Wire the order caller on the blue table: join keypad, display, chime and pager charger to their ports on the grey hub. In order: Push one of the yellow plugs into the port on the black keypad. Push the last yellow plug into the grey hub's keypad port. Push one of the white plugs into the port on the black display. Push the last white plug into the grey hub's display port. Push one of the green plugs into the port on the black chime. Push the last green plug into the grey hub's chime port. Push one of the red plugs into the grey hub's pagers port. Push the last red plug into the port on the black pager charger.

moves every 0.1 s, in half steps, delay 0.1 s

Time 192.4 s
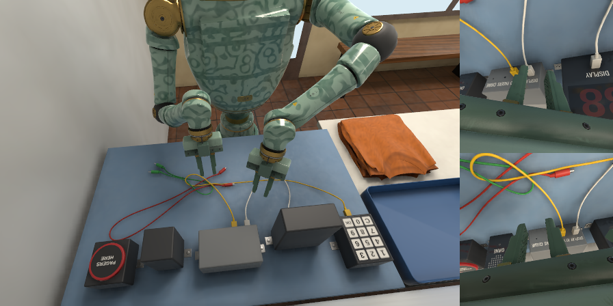C553 R471646342505591458599500513027e430640409 L509649324480590462588500453026e576564374

B503484422
B502483423
B502483425
B503484426
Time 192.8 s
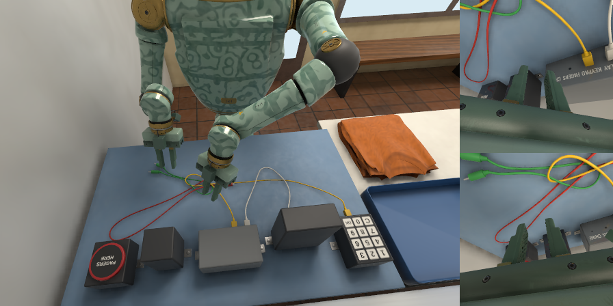C553 R438646350495591458599500489027e414640426 L470649325472590468575500434026e547564358

B503486431
B502487437
B502488444
B502490453
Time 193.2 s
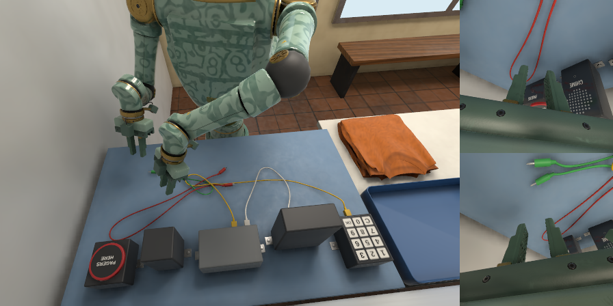C553 R415646362488591459596500472027e406640439 L443649331466591474562500421026e527564350

B502492463
B501494472
B501496482
hold
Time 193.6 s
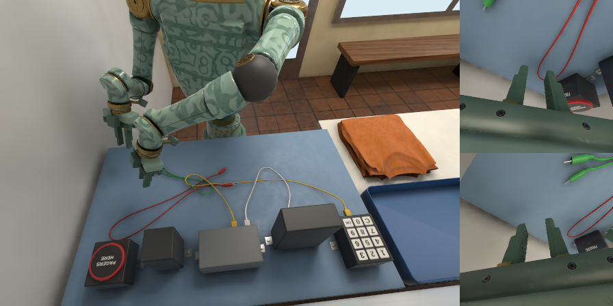C553 R402646371484591461592500462027e401640449 L426649337464591477553500415026e511564347

hold
hold
hold
hold
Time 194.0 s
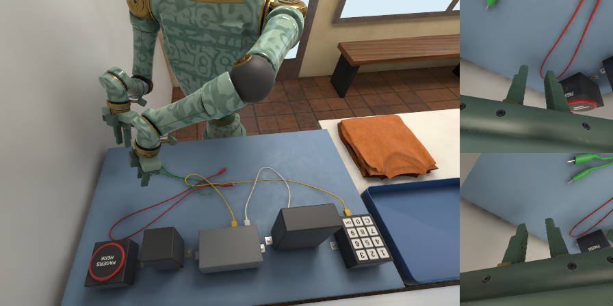C553 R402646371483591461592500461027e400640451 L426649337464590478553500415026e509564347

hold
hold
L501508512500510500497
L499518526500520498500
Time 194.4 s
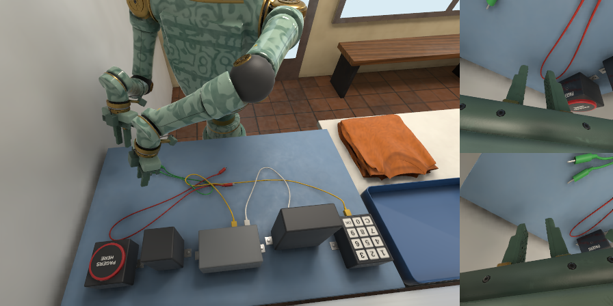C553 R402646371483591461592500461027e400640450 L426649337463590478552500415026e509564347

L498522538502528496500
L498522546502532496500
L500520548502534498500
L500518548500536498500
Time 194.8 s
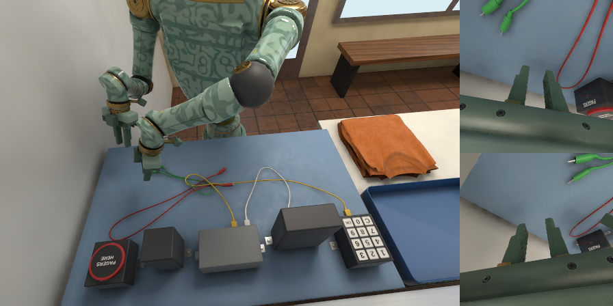C553 R402646371484591461592500461027e400640450 L425654346462591487532500405023e509568347

L500528548500536496500
L498538548500536496500
L498540540500530496500
L499536530500522498500
